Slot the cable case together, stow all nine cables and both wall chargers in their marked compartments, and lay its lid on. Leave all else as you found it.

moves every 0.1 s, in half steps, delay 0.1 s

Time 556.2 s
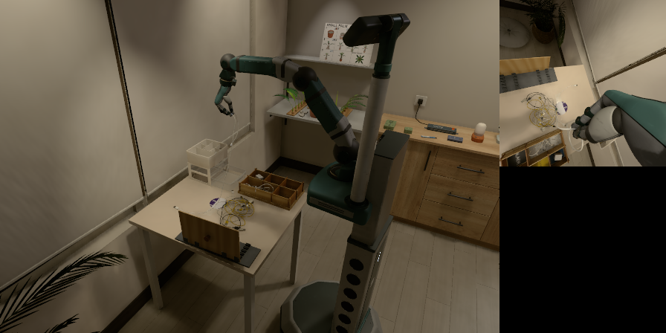C530 R479635632548588507412547505000t514542625i524549625m508551626e556588588

R513390505500516507500
R519396504504516509500
R524400502503516511500
R529408503505516512500
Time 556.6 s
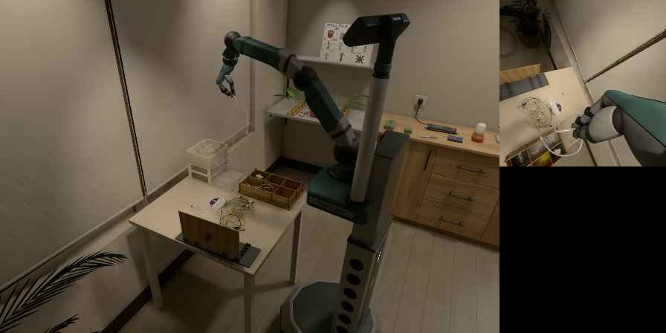C530 R481615633543590503411542515000t514542625i524548625m508551626e556588588

R530414504505514512500
R533418503505514512500
R534422501505514512500
R536426502506514513500
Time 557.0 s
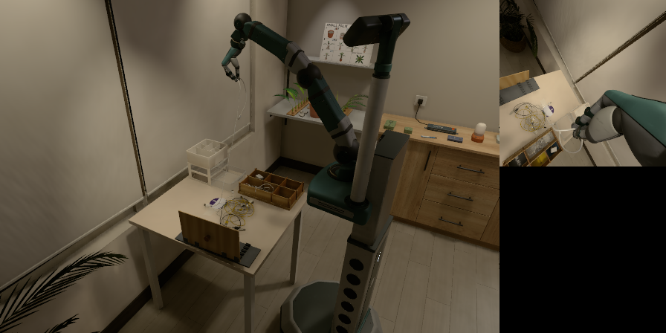C530 R488596633534594502409532527000t514542625i524548625m508551626e561585587

R540428503506512513500
R545432503505512512500
R546436504504512509500
R548440505502512508500
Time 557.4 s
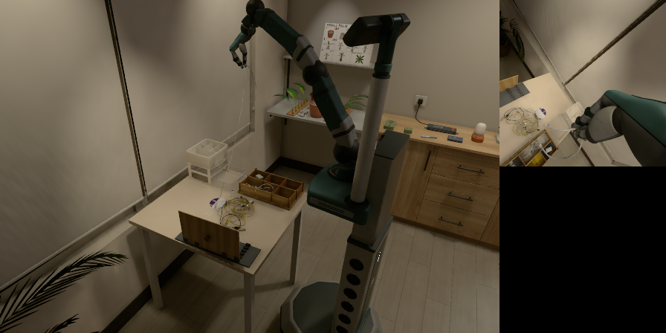C530 R496582633526597503410523536000t514542625i524548625m508551626e566582586

R553446505503512506500
R557452505502510504500
R559456506502510504500
R559460506502510501500
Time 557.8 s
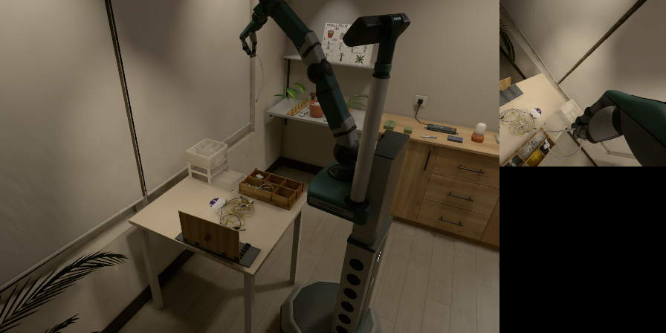C530 R506572634522597503411519542000t514542625i524548625m508551626e570580586

R560462507502510501500
R562464508502510501500
R559466506502510501500
R539478504500508500500
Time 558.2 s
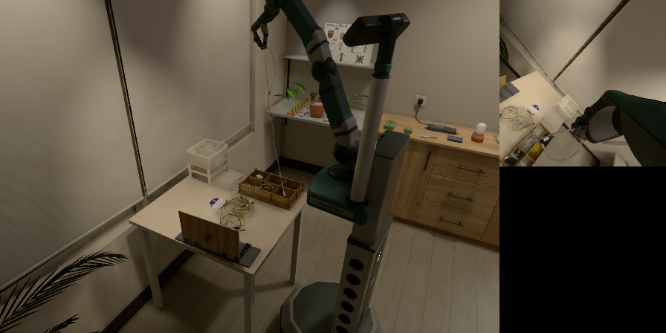C530 R518565635521598502415517549000t514542625i524548625m508551626e574579586

hold
hold
hold
hold
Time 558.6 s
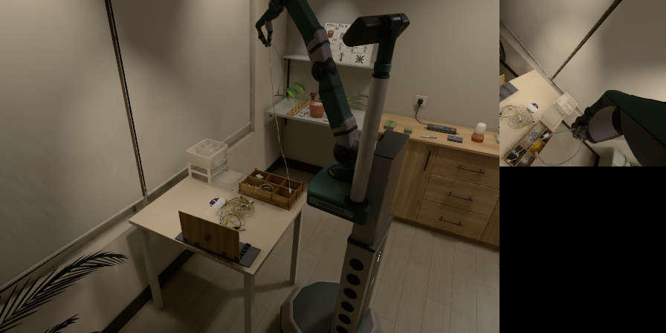C530 R521563636521598501416517551000t514542625i524548625m508551626e574579587

hold
hold
hold
R502498501
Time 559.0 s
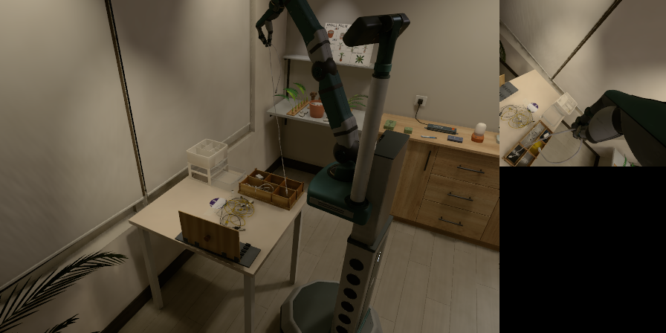C530 R521563636521598501416517551000t514542625i524548625m508551626e574579587

hold
hold
hold
hold
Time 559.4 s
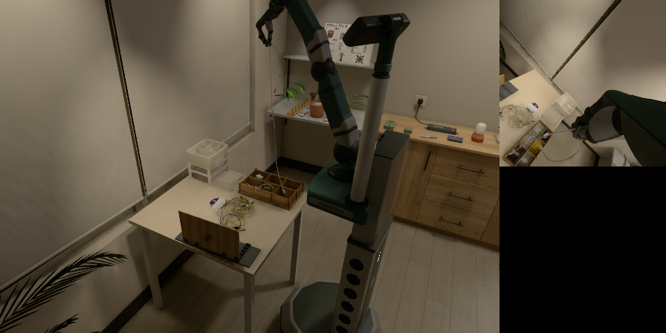C530 R521563636521598502416517551000t514542625i524548625m508551626e574579588

hold
hold
hold
hold
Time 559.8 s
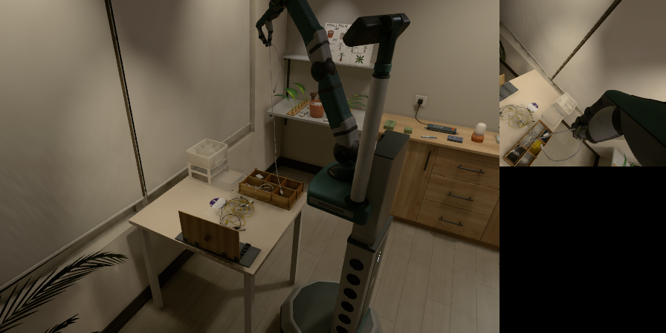C530 R521563636521598502416517551000t514542625i524548625m508551626e574579588

hold
hold
hold
hold
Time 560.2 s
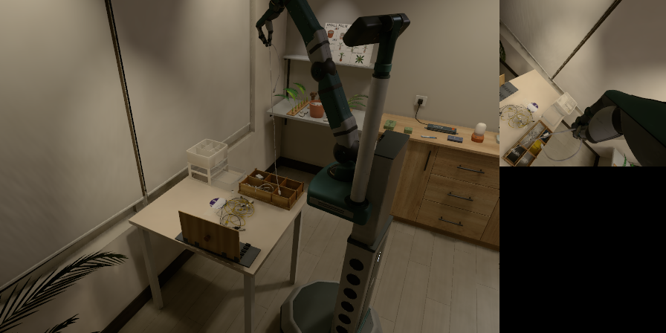C530 R521563636521598502416517551000t514542625i524548625m508551626e574579588

hold
hold
hold
hold
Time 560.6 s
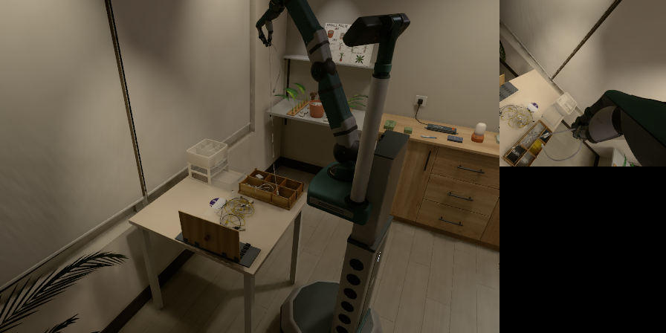C530 R521563636521598502416517551000t514542625i524548625m508551626e574579588

hold
hold
hold
hold
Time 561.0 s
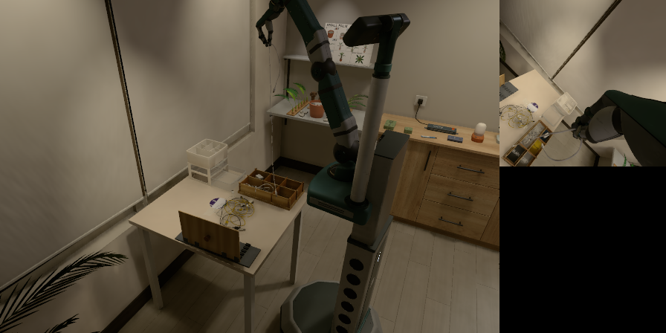C530 R521563636521598502416517551000t514542625i524548625m508551626e574579588

hold
hold
hold
hold
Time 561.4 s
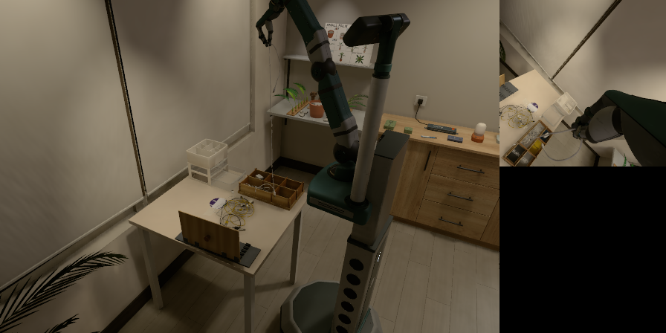C530 R521563636521598502416517551000t514542625i524548625m508551626e574579588

hold
hold
hold
hold
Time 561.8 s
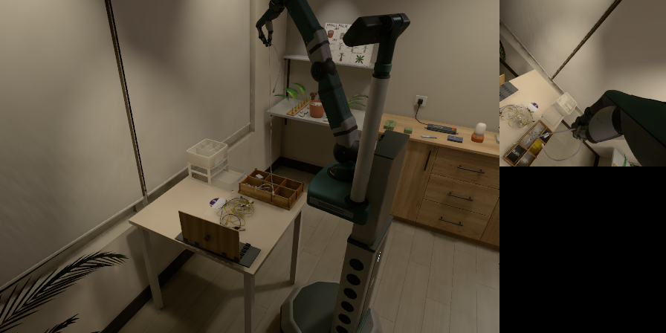C530 R521563636521598502416517551000t514542625i524548625m508551626e574579588

hold
hold
hold
hold
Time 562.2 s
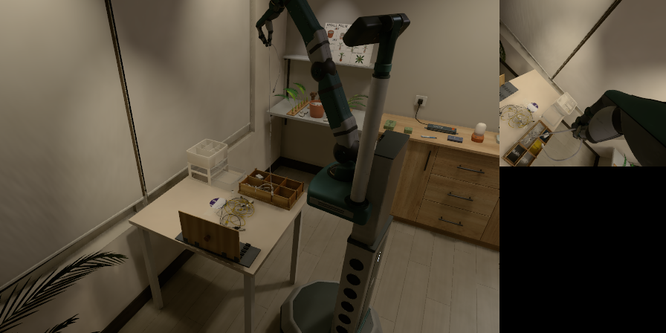C530 R521563636521598502416517551000t514542625i524548625m508551626e574579588

hold
hold
hold
hold
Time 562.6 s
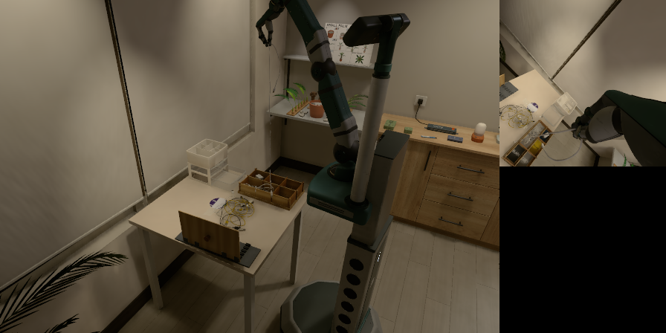C530 R521563636521598502416517551000t514542625i524548625m508551626e574579588

hold
hold
hold
hold
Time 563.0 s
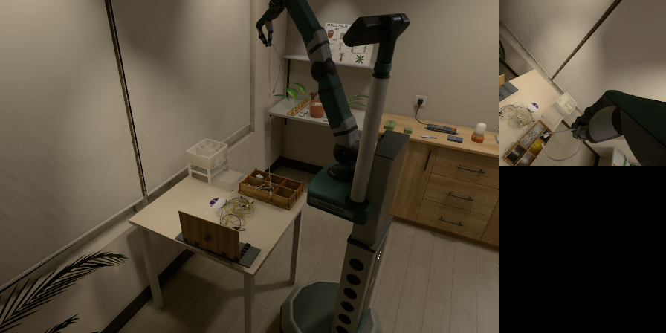C530 R521563636521598502416517551000t514542625i524548625m508551626e574579588

hold
hold
hold
hold
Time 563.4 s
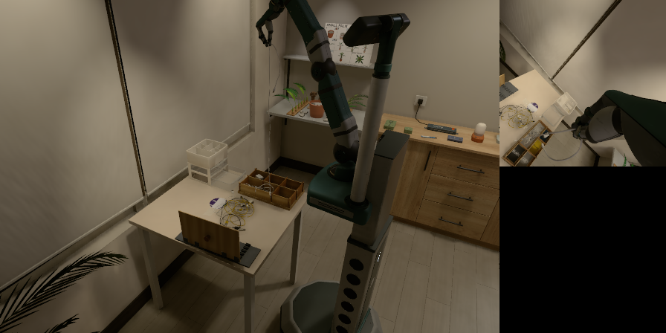C530 R521563636521598502416517551000t514542625i524548625m508551626e574579588

hold
hold
hold
hold
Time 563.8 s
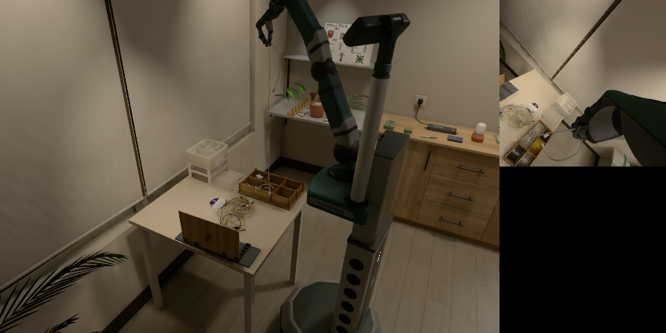C530 R521563636521598502416517551000t514542625i524548625m508551626e574579588

hold
hold
hold
hold
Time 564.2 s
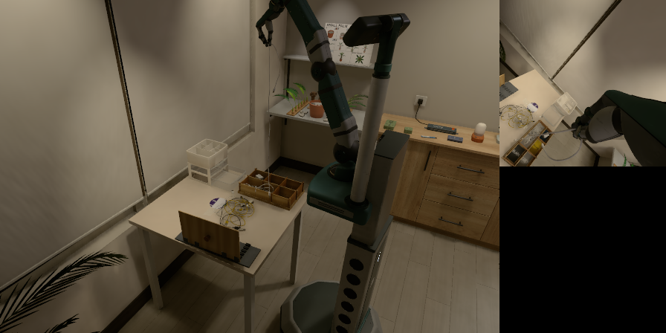C530 R521563636521598502416517551000t514542625i524548625m508551626e574579588

hold
R500494500e507488492
R500482500e507476492
R500466500e506462494
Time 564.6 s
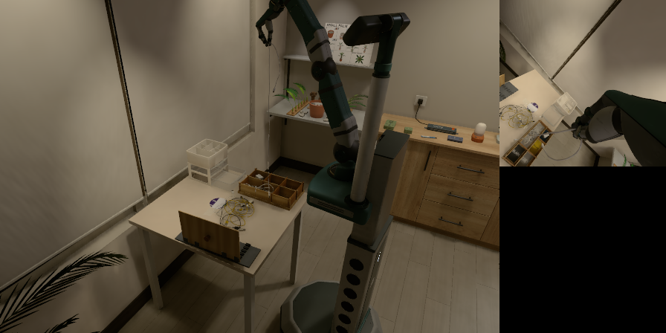C530 R521561636521598501416517551000t514542625i524548625m508551626e574577587

R500452500e490464510
R500442500e468478532
R499442502e471476527
R499446502e488462512
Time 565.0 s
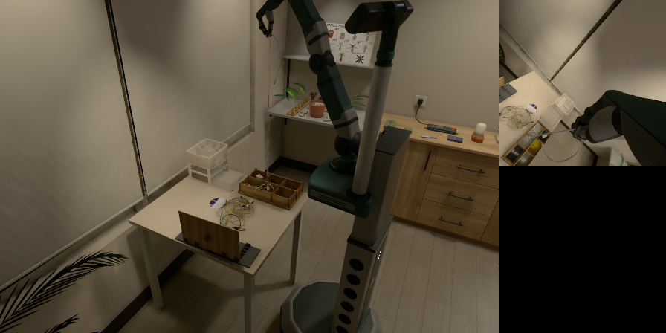C530 R521552636520598502416516551000t514542625i524548625m508551626e571572590

R500448500e500454500
R501448498e500454500
R499452502e501452498
R498452503e501452498
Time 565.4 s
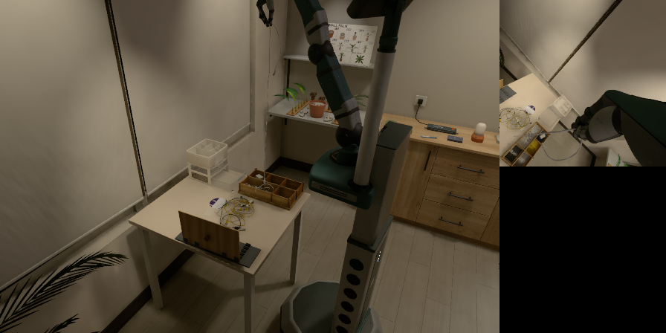C530 R521540635520598502416516551000t514542625i524548625m508551626e570561592

R499452502e501452498
R500456500e516440484
R500470500e537434464
R500486500
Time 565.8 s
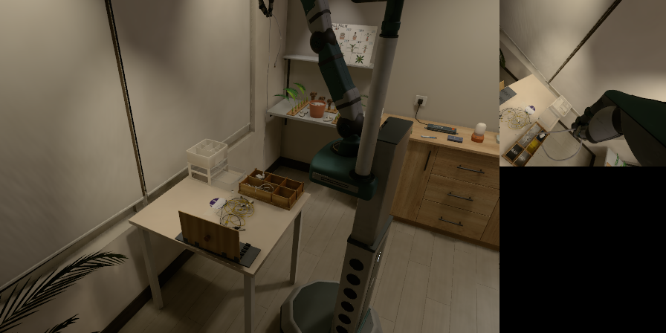C530 R521532636521598501416518551000t514542625i524548625m508551626e573549588

hold
hold
hold
hold
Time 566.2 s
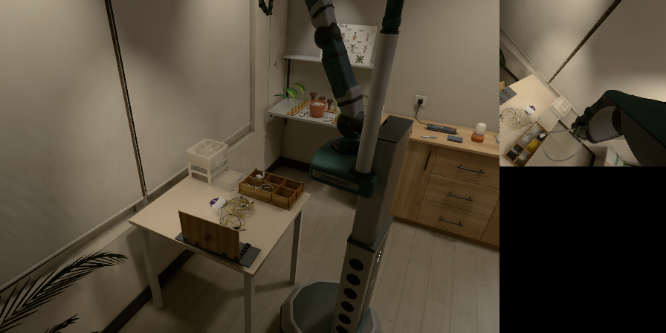C530 R521532636521598501416517551000t514542625i524548625m508551626e574548588

hold
hold
R492506518503502502500
R486514536504504505500
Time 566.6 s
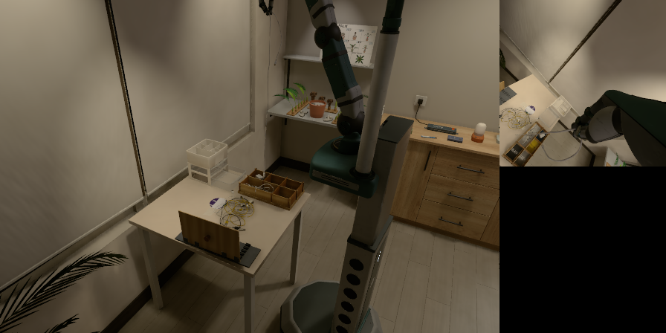C530 R521532636521598502416517551000t514542625i524548625m508551626e574548588

R484518544504504505500
R484518544504504505500
R482518543504504505500
R482520543504504505500
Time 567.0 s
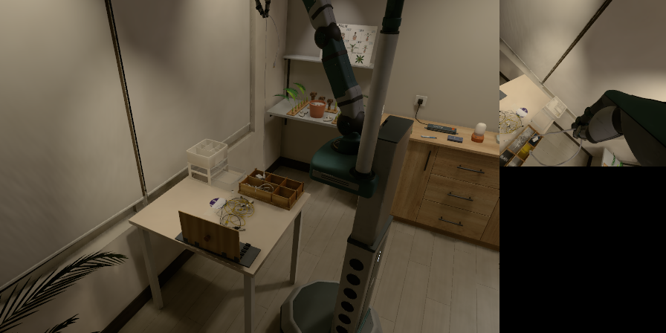C530 R517535645518598504417513554000t514542625i524548625m508551626e574548589

R482520543505504503500
R482520543505502503500
R480522542505502503500
R480524539504502505500
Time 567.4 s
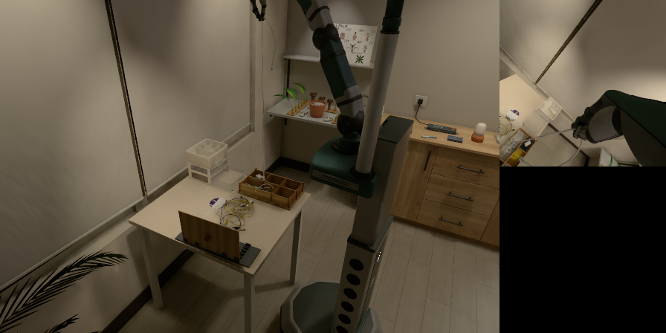C530 R513540654515599507418509557000t514542625i524548625m508551626e573550592

R479526536
R479526536502502504500
R477528535503502502500
R477530535503500502500
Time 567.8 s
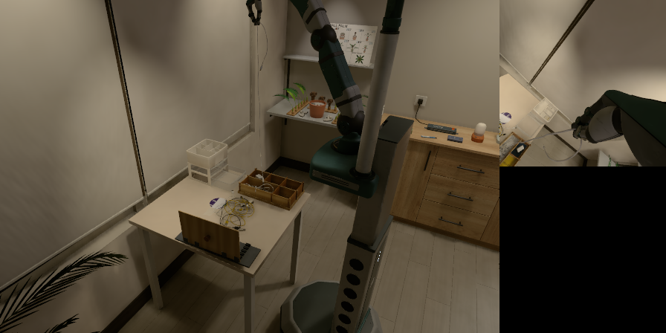C530 R508546662513599508419506558000t514542625i524548625m508551626e571552595

R477530531503500502500
R476530530
R474532529
R473532531502500501500
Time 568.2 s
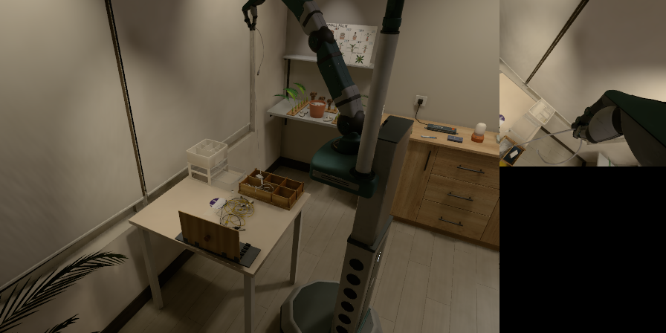C530 R504552667513599510419505558000t514542625i524548625m508551626e570553596

R473532531502500504500t503518493
R478528526
R486518515
hold
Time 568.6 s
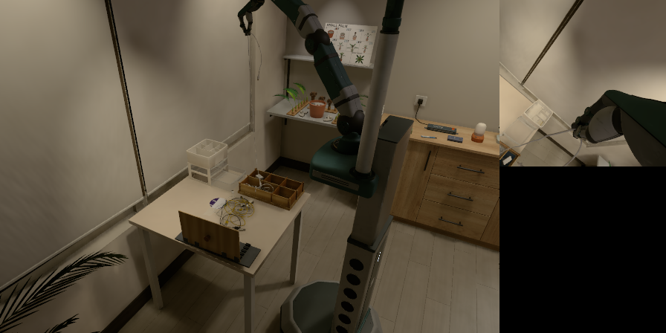C530 R499558673512599511419503558000t514542625i524548625m508551626e567556599

R499500502
hold
hold
R500500500500500500500
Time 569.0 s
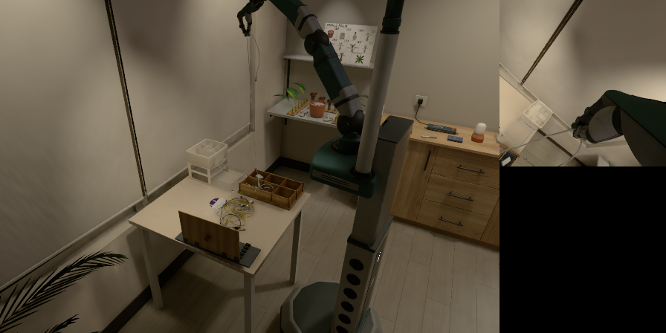C530 R498558674511599511419503558000t514542625i524548625m508551626e567556600

hold
hold
hold
hold
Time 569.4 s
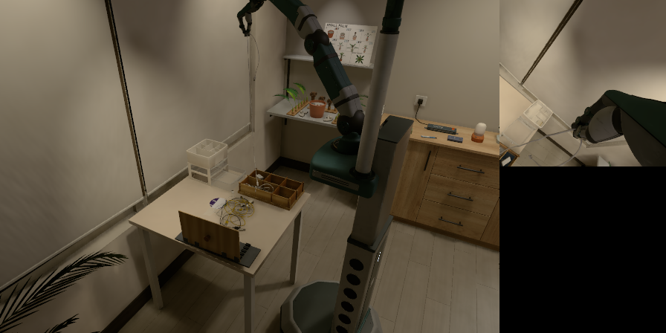C530 R498558674511599511419503558000t514542625i524548625m508551626e567556600

hold
hold
hold
hold
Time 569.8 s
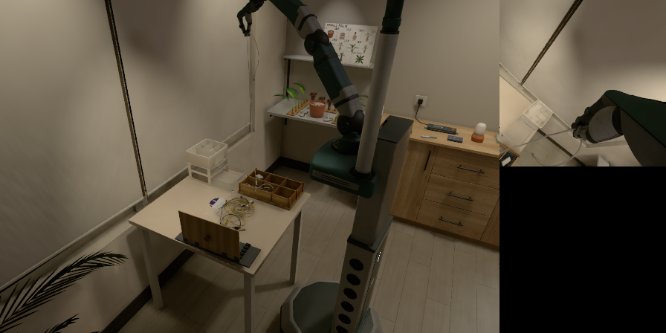C530 R498558674511599511419503558000t514542625i524548625m508551626e567556600

hold
hold
hold
hold
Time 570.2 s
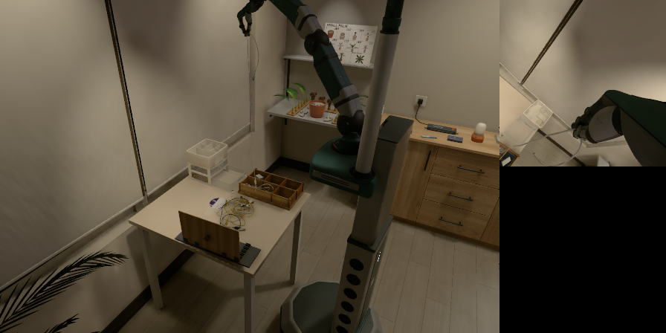C530 R498558674511599511419503558000t514542625i524548625m508551626e567556600

hold
hold
hold
hold
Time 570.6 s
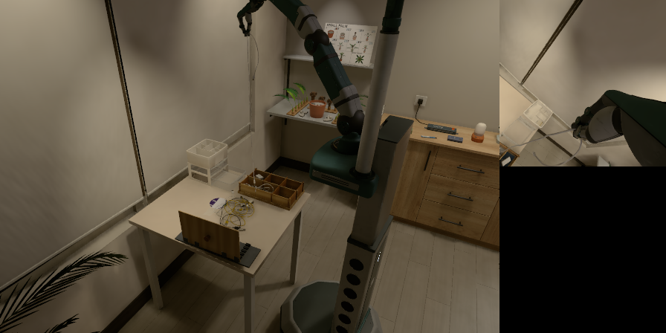C530 R498558674511599511419503558000t514542625i524548625m508551626e567556600

hold
hold
hold
hold
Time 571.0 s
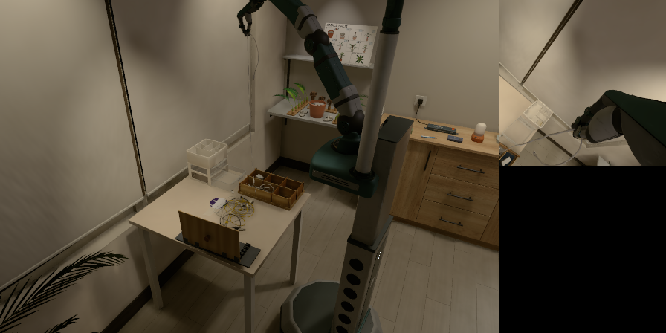C530 R498558674511599511419503558000t514542625i524548625m508551626e567556600

hold
hold
hold
hold
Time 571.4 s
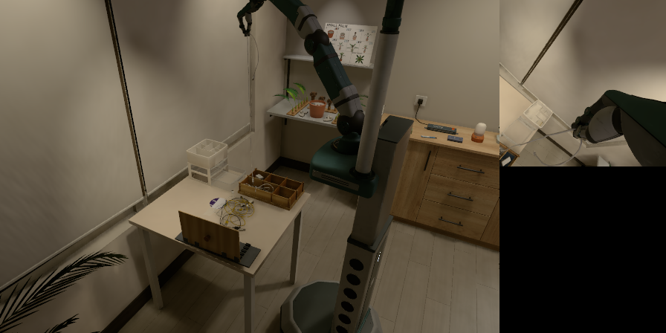C530 R498558674511599511419503558000t514542625i524548625m508551626e567556600

hold
hold
hold
hold
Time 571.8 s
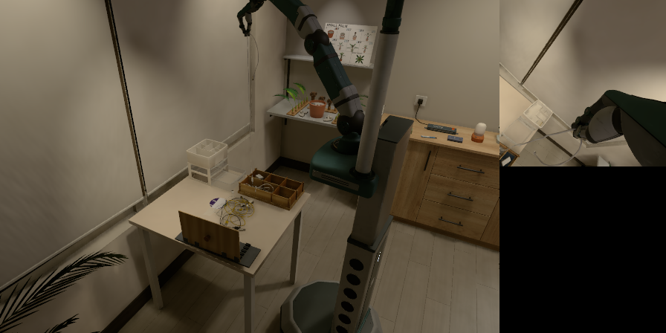C530 R498558674511599511419503558000t514542625i524548625m508551626e567556600

hold
hold
hold
hold
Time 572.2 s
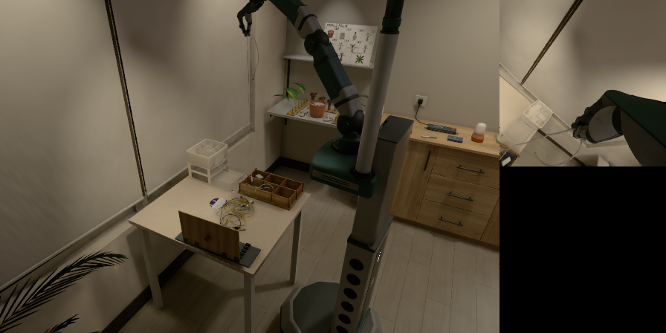C530 R498558674511599511419503558000t514542625i524548625m508551626e567556600

hold
hold
hold
hold
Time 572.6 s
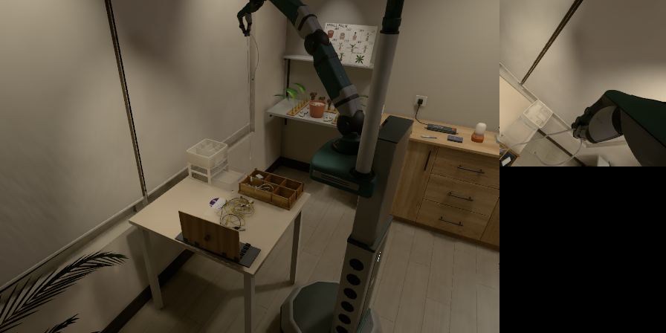C530 R498558674511599511419503558000t514542625i524548625m508551626e567556600

hold
hold
hold
hold
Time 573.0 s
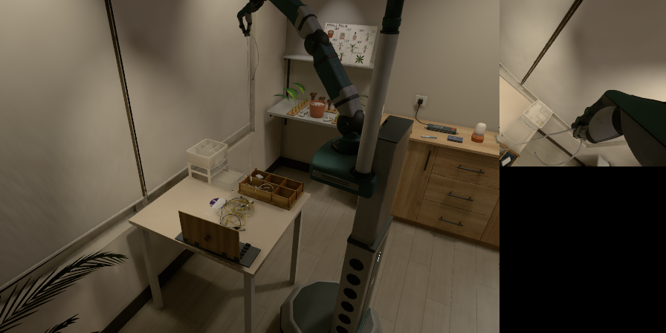C530 R498558674511599511419503558000t514542625i524548625m508551626e567556600

hold
hold
hold
hold
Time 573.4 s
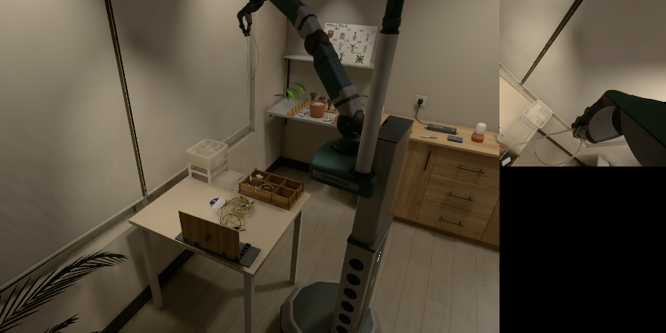C530 R498558674511599511419503558000t514542625i524548625m508551626e567556600

hold
hold
hold
hold
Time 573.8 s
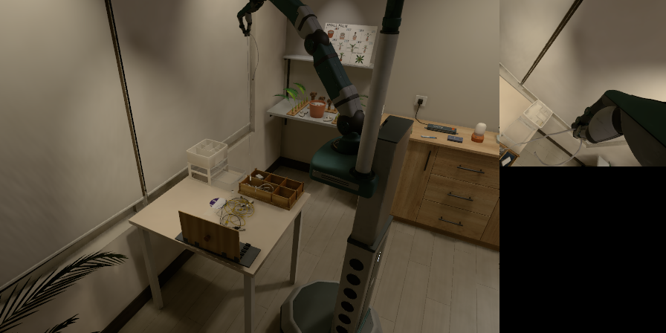C530 R498558674511599511419503558000t514542625i524548625m508551626e567556600

hold
hold
hold
hold
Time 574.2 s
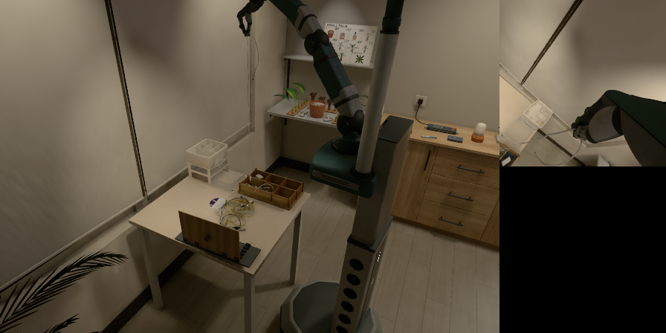C530 R498558674511599511419503558000t514542625i524548625m508551626e567556600

hold
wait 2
R500502500
R500520504496500495500
R499540509492500491500
